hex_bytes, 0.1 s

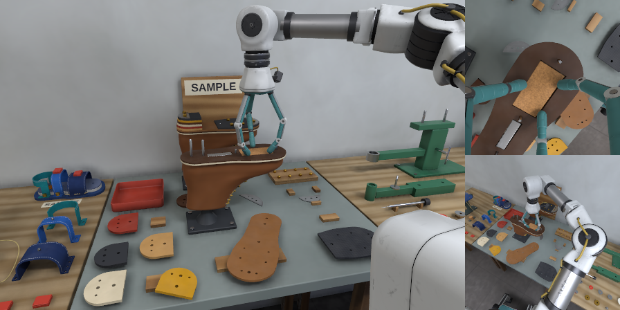R 62 273 714, 3 100 0, 26 -1 -97, 52, tips 0 -33 199, 28 16 200, -29 15 199. Base. Camera 485, 0 38 93, 100 0 0

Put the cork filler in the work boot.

80880C7B2800800800B04800800800800800800800800800800800800
